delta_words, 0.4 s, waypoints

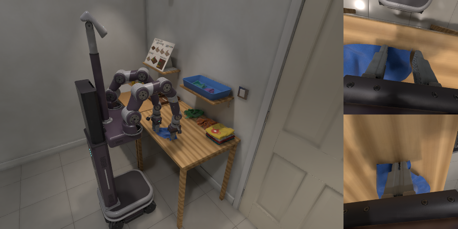R 25 922 1224, -14 99 9, -84 -7 -54, 3. L -119 929 1339, -8 100 -5, -54 0 84, 47. Base. Camera 951, 1 50 86, 100 -2 0

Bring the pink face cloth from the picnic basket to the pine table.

R left 1 tipaway 0 open 1 L down 7 tipaway 0 B500500500
